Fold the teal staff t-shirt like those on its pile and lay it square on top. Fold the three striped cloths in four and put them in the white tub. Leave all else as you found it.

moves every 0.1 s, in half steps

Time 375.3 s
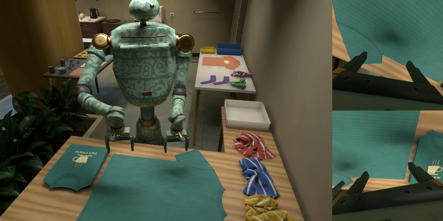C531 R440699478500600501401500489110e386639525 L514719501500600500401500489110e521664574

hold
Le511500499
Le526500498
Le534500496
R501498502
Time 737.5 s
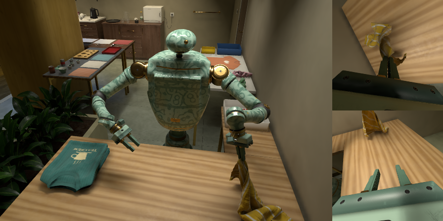C531 R460698483575554462460491409044e394668571 L588687450523594473439535571004e627660510

R496494514501500472500e508520528 L457434516487520489500e508442477
R499492514501500472500 L455432517485522490500e505438475
R499494512499500473500 L450432520485524490500e499434473
R499494507500500482500 L447432519485524490500e495430473
L444432519484524491500e488430473
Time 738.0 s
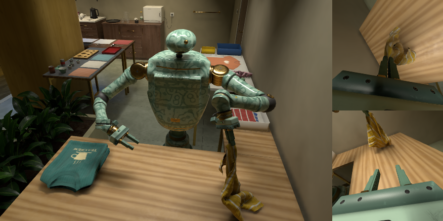C531 R460697485584537461458500409044e396673577 L575669455525586455459551576004e628643503

R501500502 L442432519482524492500e481432474
L442432522480524492500e476430476
L441432520480524492500e474436477
L441434520481522494500e468438478
L444436519481522494500e468440483
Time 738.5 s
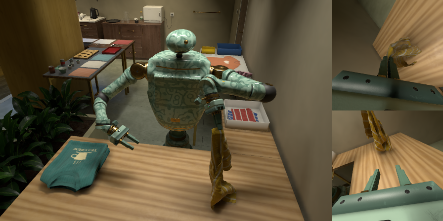C531 R460697485584537461458500409044e396673577 L559651461519574436479567571004e621624497

L445438516481522494500e470442486
L446440518482522496500e470444491
L448440517483522498500e467454493
L448442517481522499500e466470491
L448442514481520499500
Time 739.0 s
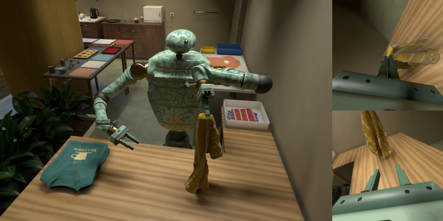C531 R460697485584537461458500409044e396673577 L545635465506561421495579561004e612611494

L450442513481520499500
L448444514482520500500e470466498
L448446514482518500500e470466498
L450446513482518500500
L450446513483520502500
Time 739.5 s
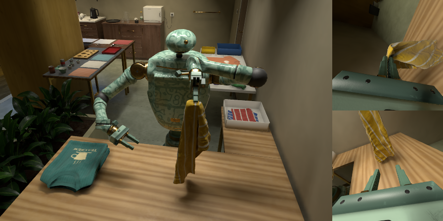C531 R460697485584537461458500409044e396673577 L531621468492548413505588548004e604603493

L456452510485518501500
L472470508489510501500
hold
L498498501498502501500
L502500499
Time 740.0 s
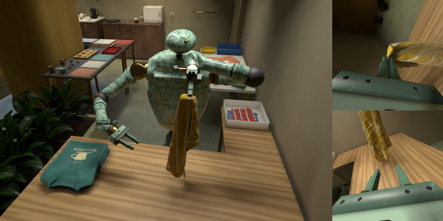C531 R460697485584537461458500409044e396673577 L526615470485542411507591542004e600602492

hold
hold
hold
hold
hold
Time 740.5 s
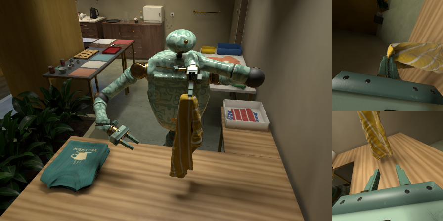C531 R460697485584537461458500409044e396673577 L526615469485542411507591542004e600602492

hold
hold
hold
hold
hold
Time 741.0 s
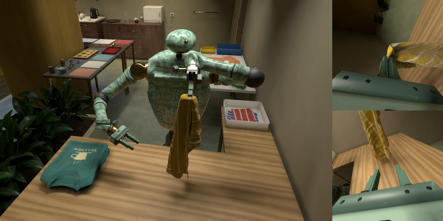C531 R460697485584537461458500409044e396673577 L526615469485542411507591542004e600602492

hold
hold
hold
hold
hold
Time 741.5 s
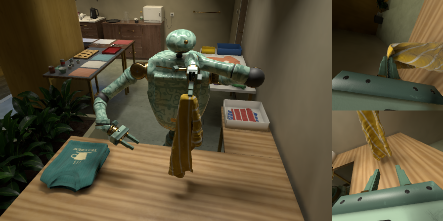C531 R460697485584537461458500409044e396673577 L526615469485542411507591542004e600602492

hold
hold
hold
hold
hold
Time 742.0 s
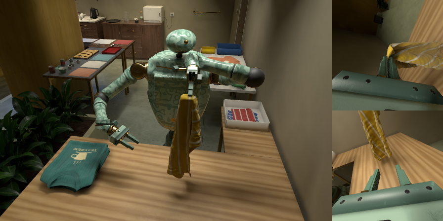C531 R460697485584537461458500409044e396673577 L526615469485542411507591542004e600602492

hold
hold
hold
hold
hold
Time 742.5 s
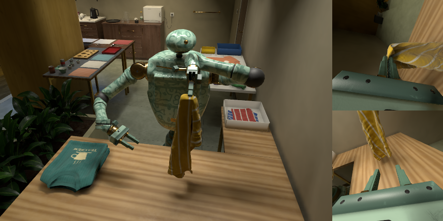C531 R460697485584537461458500409044e396673577 L526615469485542411507591542004e600602492

hold
hold
hold
hold
hold
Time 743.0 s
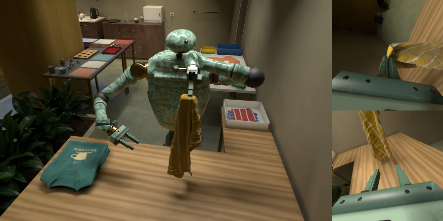C531 R460697485584537461458500409044e396673577 L526615469485542411507591542004e600602492

hold
hold
hold
hold
hold
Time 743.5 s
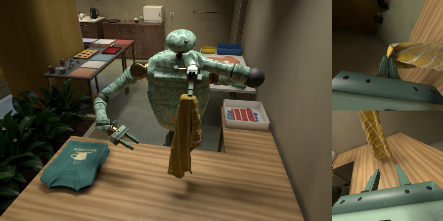C531 R460697485584537461458500409044e396673577 L526615469485542411507591542004e600602492

hold
hold
hold
hold
hold
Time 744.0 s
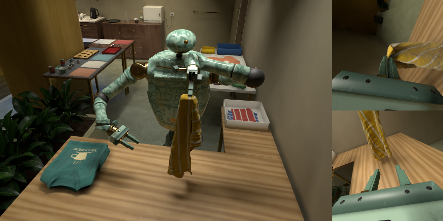C531 R460697485584537461458500409044e396673577 L526615469485542411507591542004e600602492

hold
hold
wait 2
R490504507506502511500 L491498487502514499500
R480508513510504519500 L483496473502528499500
R475508513512506523500 L483496464502534499500
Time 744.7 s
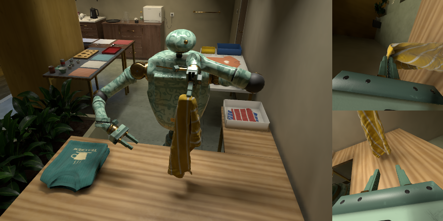C531 R458698487581545462457501410044e393669577 L523615467477544413511590542004e602611490

R477508512512506523500 L483496464502534499500e512594489
R477508512510506524500 L483494468500534500500e506586494
R477508512510506524500 L481496469500534500500e504570500
R478508510512506523500 L480496472499534498500e501554502
R480508509512506523500 L480496472499534498500
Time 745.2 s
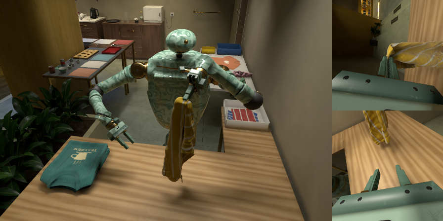C531 R451700490567565463452500412044e389660577 L519614458451546426525589538004e603631488

R482508509512506523500 L480498472501534497500
R484508508512506523500 L481498474501534497500
R485508506514508522500 L481498476500534500500
R487508505515510519500 L481498476500534500500
R488506502515510519500 L481500476499534498500
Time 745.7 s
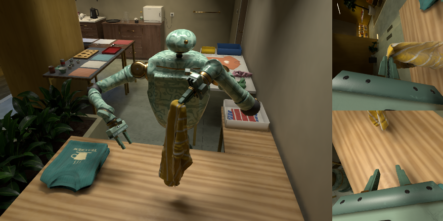C531 R447703492549581469445501416044e388657573 L513614450431547445537588530004e601639489

R486506503515510519500 L480500479499532498500
R487508505515510519500 L481500481500532500500
R489508506515510519500 L481498481500532500500
R488506504516510521500 L481498481501532497500
R488506504516508521500 L481498481499532498500
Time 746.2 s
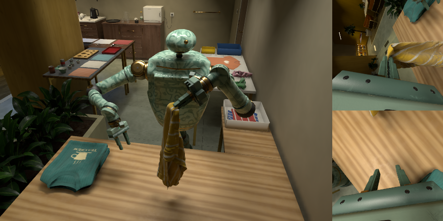C531 R443705492531592477437501422044e389657567 L508614444418549469545587518004e595640487

R491506505515508519500 L479500482499532498500
R491506505515510519500 L480502484499532498500
R491506505515510519500 L481500485499530498500
R493506504515510519500 L484500486499528498500
R497504504509506513500 L489500492499518498500
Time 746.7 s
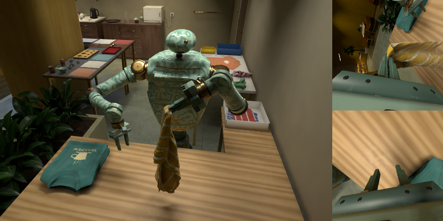C531 R441706493512599489431500428044e392657557 L502614440414550494550587504004e584635485

hold
hold
hold
hold
hold
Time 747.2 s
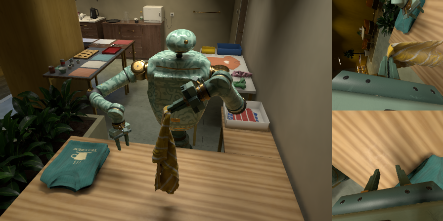C531 R441707494509599490430499428044e392657556 L502614439414550496550586502004e583634485

hold
hold
hold
hold
hold
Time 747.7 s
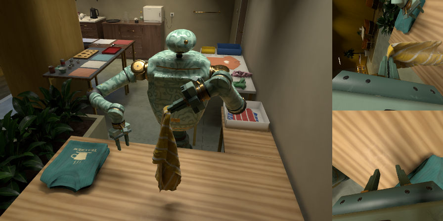C531 R441707494510599490430499428044e392657556 L502614439414550496550586502004e583634485

hold
hold
hold
hold
hold
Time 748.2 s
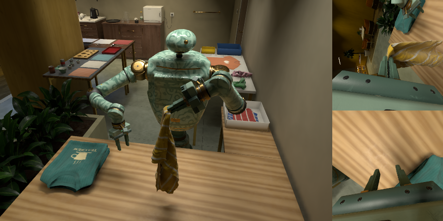C531 R441707494510599490430499428044e392657556 L502614439414550496550586502004e583634485

hold
hold
hold
hold
hold
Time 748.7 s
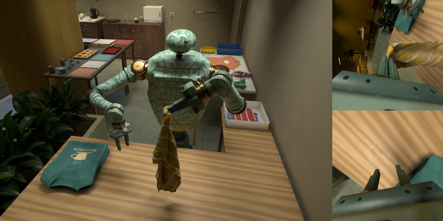C531 R441707494510599490430499428044e392657556 L502614439414550496550586502004e583634485

hold
hold
hold
hold
hold
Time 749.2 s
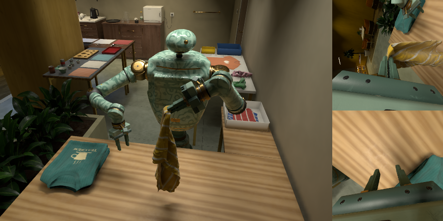C531 R441707494510599490430499428044e392657556 L502614439414550496550586502004e583634485

hold
hold
hold
hold
hold
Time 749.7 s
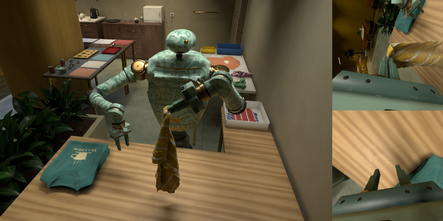C531 R441707494510599490430499428044e392657556 L502614439414550496550586502004e583634485

hold
hold
hold
hold
hold
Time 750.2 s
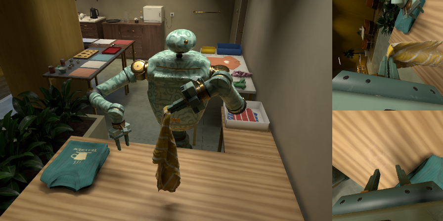C531 R441707494510599490430499428044e392657556 L502614439414550496550586502004e583634485

hold
hold
L500512504
L501526506
L504532512
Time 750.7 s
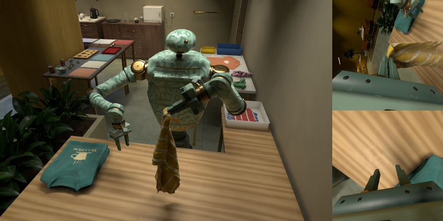C531 R441707494510599490430499428044e392657556 L502617440414550495550586502004e584637485

L504532516
L504534520
L504534525
L504536532
L506538540
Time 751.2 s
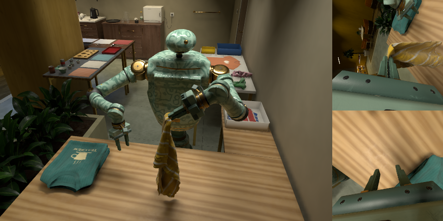C531 R441707494510599490430500428044e392657556 L503627446414550495550586502004e589646487

L508540553501502497500
L508540562e526542518
L508542566500502496500
L506544567500502496500
L507546569502502495500
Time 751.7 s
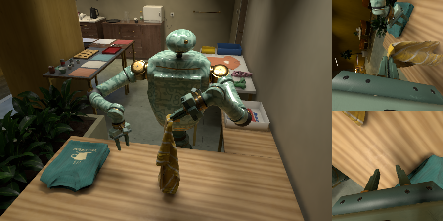C531 R441707494510599490430500428044e392657556 L505638461415552496552585502004e597658493

L509550568502502495500
L510552570500504496500
L508554570500504496500
L508554570502504495500e521538532
L506556571502506495500
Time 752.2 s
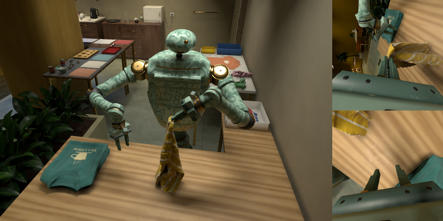C531 R441707494510599490430500428044e392657556 L507653480417556498556583502004e605668501

L507554569499506494500
L507556569499506494500
L507556569502506495500
L507558569502508495500
L505556565500508496500e511536542
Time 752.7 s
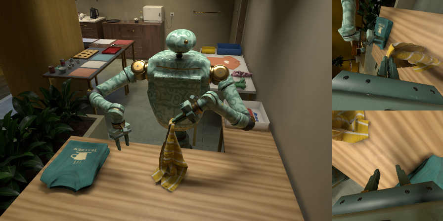C531 R441707494510599490430500428044e392657556 L509668499420560502560580499004e611677511

L503556562500508496500e507538544
L504556559500508496500e508534545
L505556556500508496500e511530546
L504558554500508496500e510530549
L504556550498510496500e509528550
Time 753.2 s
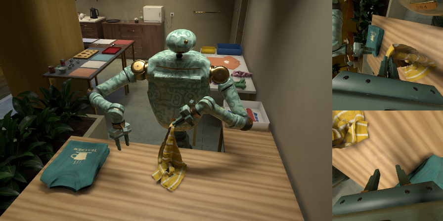C531 R441707494510599490430499428044e392657556 L510684514422563508562578494004e613686524

L503556548498510496500
L503552544500510496500
L502534529
hold
hold
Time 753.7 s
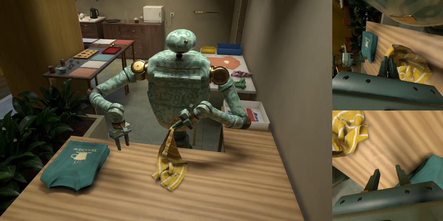C531 R441707494510599490430499428044e392657556 L510694523425564512564576490004e615691533

hold
hold
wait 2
R509502491502506499500 L528534501499500494500
R517504482504514500500 L553568501498500488500
R523504479507516501500 L564578502497500486500e553484553
